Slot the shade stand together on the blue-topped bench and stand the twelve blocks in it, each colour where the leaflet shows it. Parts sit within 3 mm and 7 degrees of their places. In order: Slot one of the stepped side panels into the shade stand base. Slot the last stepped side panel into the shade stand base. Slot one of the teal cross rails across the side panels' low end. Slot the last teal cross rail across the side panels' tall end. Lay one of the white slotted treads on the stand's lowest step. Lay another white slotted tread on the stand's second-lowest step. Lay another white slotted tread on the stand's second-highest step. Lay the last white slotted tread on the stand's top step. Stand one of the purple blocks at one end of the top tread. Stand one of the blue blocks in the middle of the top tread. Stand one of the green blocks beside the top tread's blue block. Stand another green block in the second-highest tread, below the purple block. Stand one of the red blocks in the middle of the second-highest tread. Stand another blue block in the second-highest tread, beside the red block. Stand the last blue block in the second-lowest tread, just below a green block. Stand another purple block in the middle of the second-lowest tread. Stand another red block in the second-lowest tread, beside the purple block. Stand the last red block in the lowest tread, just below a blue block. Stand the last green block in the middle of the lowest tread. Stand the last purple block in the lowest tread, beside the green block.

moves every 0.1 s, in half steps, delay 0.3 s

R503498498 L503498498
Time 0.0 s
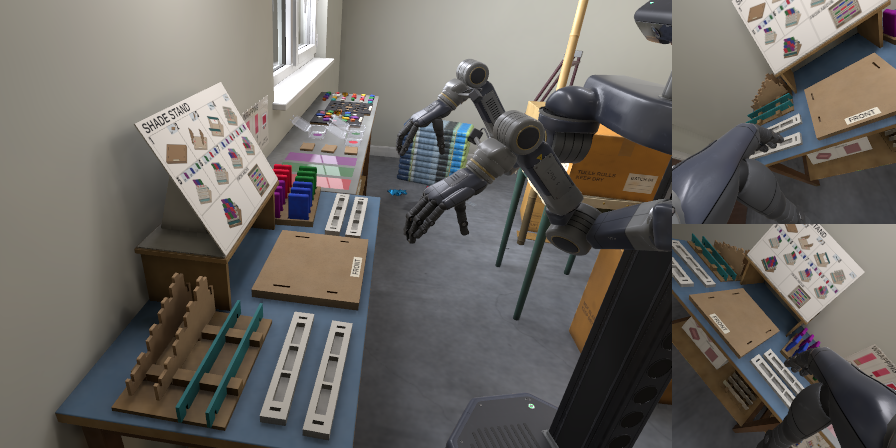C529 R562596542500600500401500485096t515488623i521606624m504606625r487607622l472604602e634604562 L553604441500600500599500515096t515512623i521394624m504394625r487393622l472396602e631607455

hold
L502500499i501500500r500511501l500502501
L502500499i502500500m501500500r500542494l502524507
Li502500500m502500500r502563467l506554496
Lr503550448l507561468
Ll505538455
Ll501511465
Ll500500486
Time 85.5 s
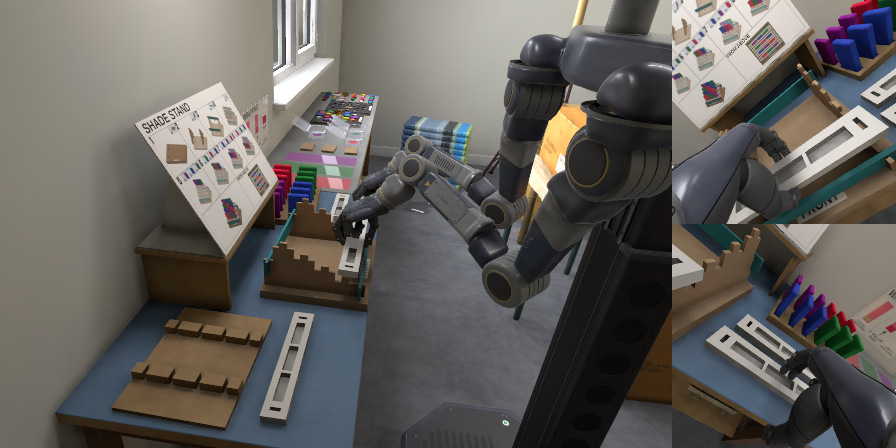C529 R533650558497600500401497515070t515504624i524589625m506589625r490540566l479539560e612619503 L515636482491600500598508484039t515480624i524427625m506427626r490457556l481464558e586614415

L500504497500500503500
L501502494
L501500492
L501498492
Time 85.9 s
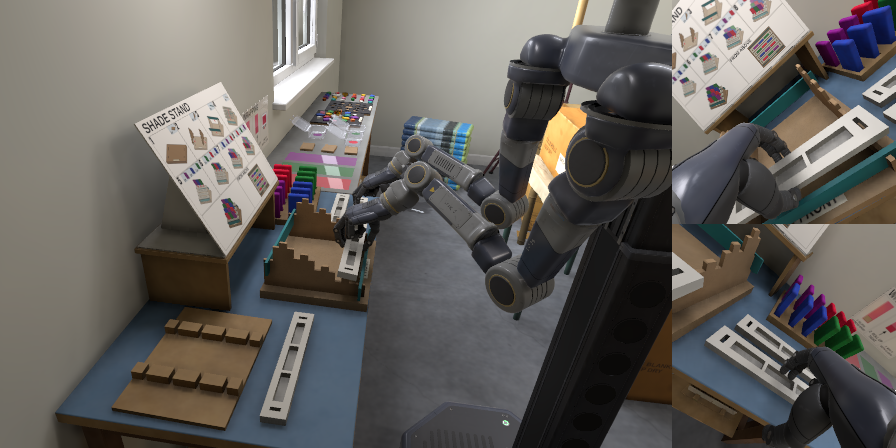C529 R533650558497600500401497515070t515504624i524589625m506589625r490540566l479539560e612619503 L515638483485599499598515484039t515480624i524427625m506427626r490457556l481464558e587614413

L501498492
L499498493
L498498497
L493500501499500498500
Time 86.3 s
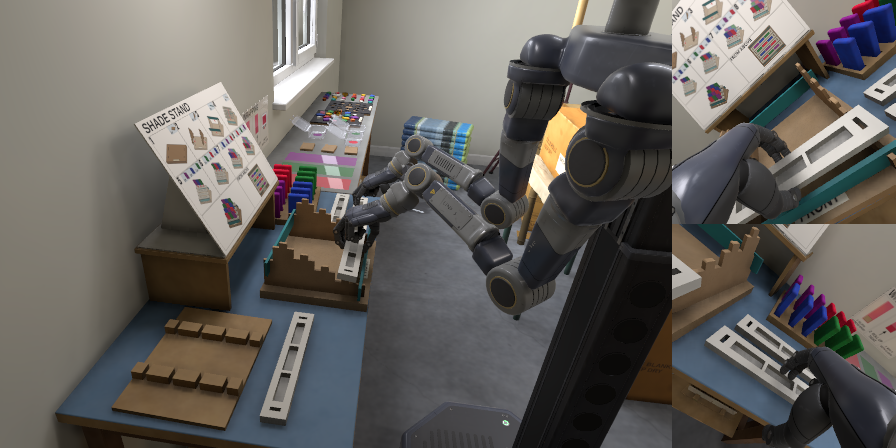C529 R533650558497600500401497515070t515504624i524589625m506589625r490540566l479539560e612619503 L515639482484599499598515484039t515480624i524427625m506427626r490457556l481464558e587615412

L491500502499500496500e501494517
L497500500501500494500
L503502500
L506504498499500498500
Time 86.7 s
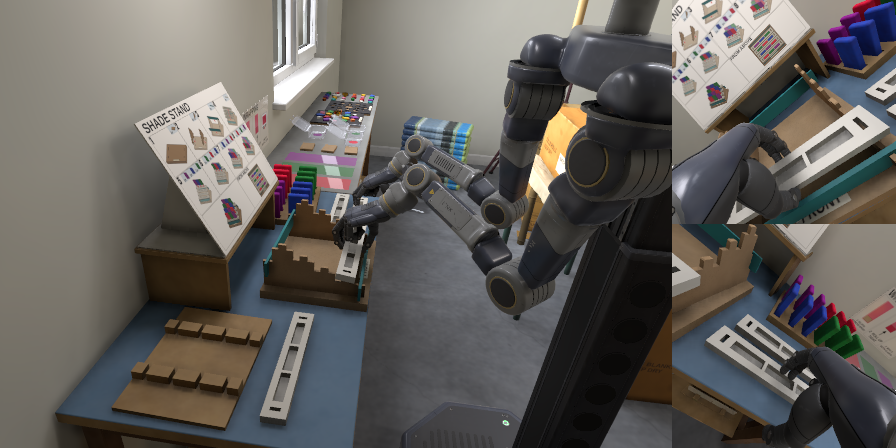C529 R533650558497600500401497515070t515504624i524589625m506589625r490540566l479539560e612619503 L514639481485599499598515484039t515481624i524427625m506427626r490457556l481464558e587615413

L508502497
L506502498
L504502499
L502502503
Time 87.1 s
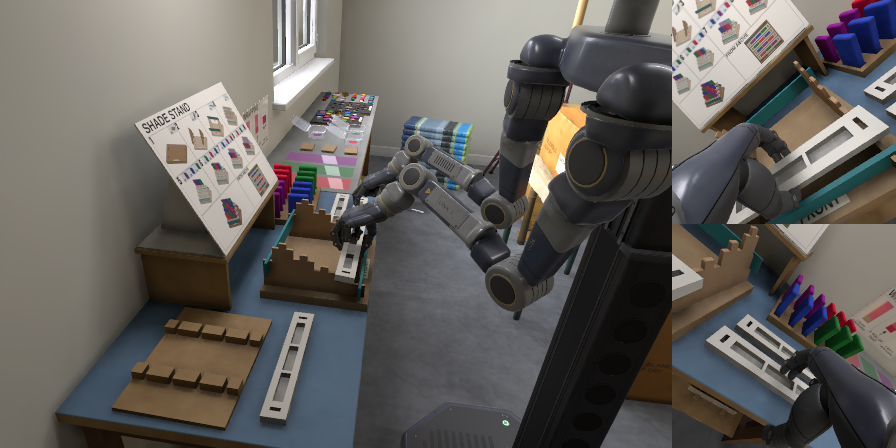C529 R533650558497600500401497515070t515504624i524589625m506589625r490540566l479539560e612619503 L514640482488599498598512484039t515481624i524427625m506427626r490457556l481464558e587614414

L502500506
L500498503
L497498500
L496498495502500496500
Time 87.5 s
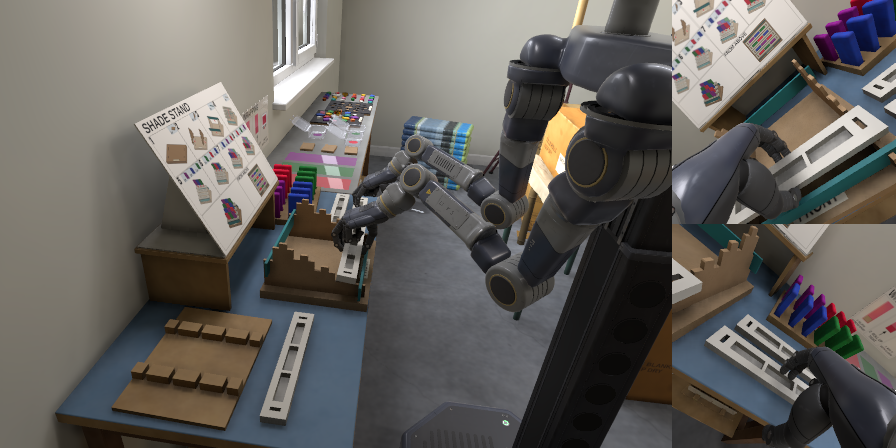C529 R533650558497600500401497515070t515504624i524589625m506589625r490540566l479539560e612619503 L514640482488599498598512484039t515481624i524427625m506427626r490457556l481464558e587614414

L495498494501500492500
L498500494501500489500
L502502496503500488500
L503506498
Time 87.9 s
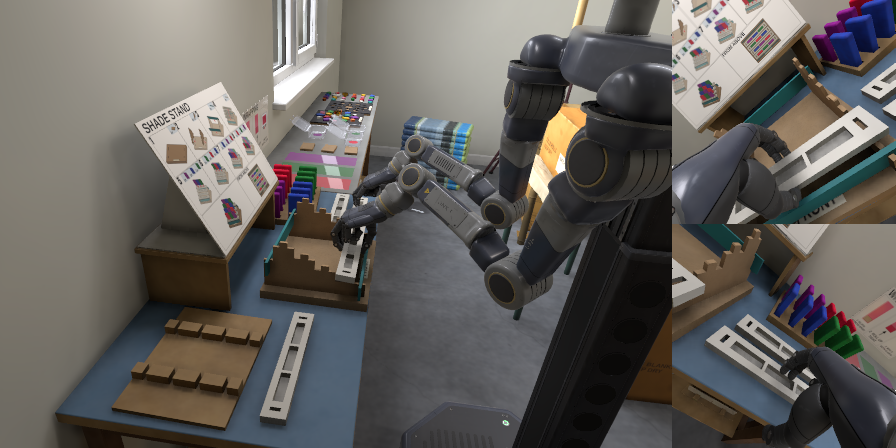C529 R533650558497600500401497515070t515504624i524589625m506589625r490540566l479539560e612619503 L514640483489599498598510484039t515481624i524427625m506427626r490457556l481464558e587614415

L502508496
L503506498
hold
hold
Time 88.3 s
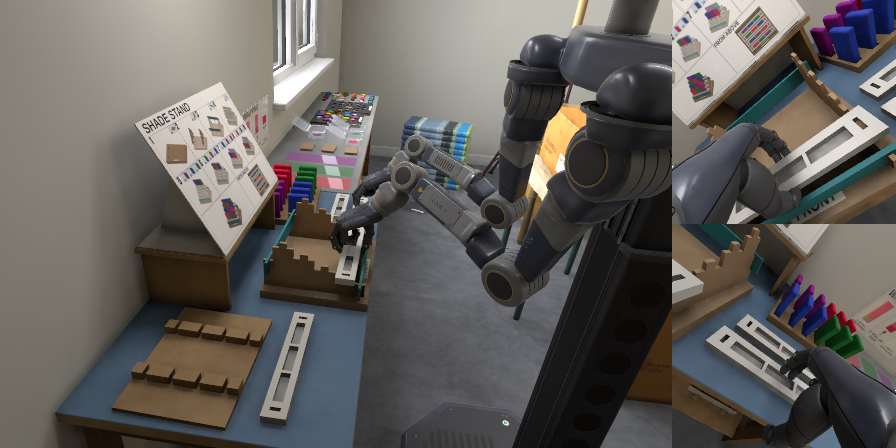C529 R533650558497600500401497515070t515504624i524589625m506589625r490540566l479539560e612619503 L514641482497600500599503484039t515481624i524427625m506427626r490457556l481464558e586613416

hold
R502510499 Lt500491498i500504499m500505499l500501501
R502522499501502502500 Lt500499500i500501500m500501500l500499500
R502528499 Lt500502500i500499500m500499500l500499500
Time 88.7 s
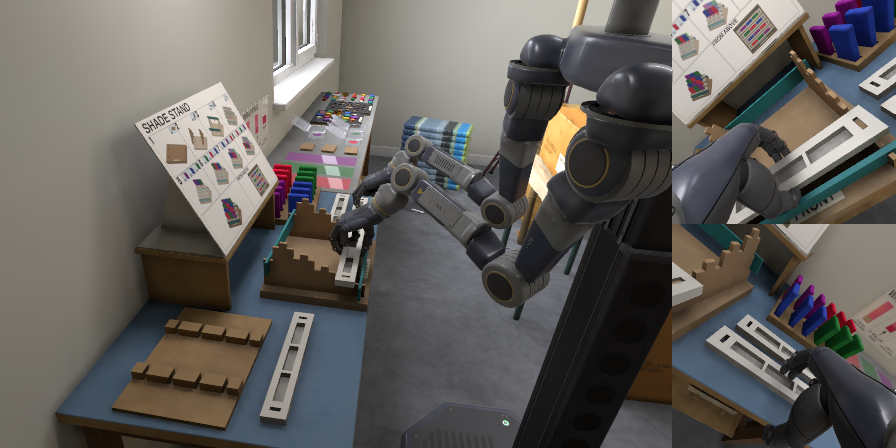C529 R533650558497600500401497515070t515504624i524589625m506589625r490540566l479539560e612619503 L514642482497600500599503484039t515480624i524427625m506427626r490457556l481464558e586613416

R503526498 L502496499t500503500i500498500m500498500
R509514498 L502480499t500504500i500496500m500496500l501500500
R515502496 L501464494t500509500i500492500m500491499r500501502l500499500
R516498495 L497458474t500514500i500487500m500486499r500500504l499499500
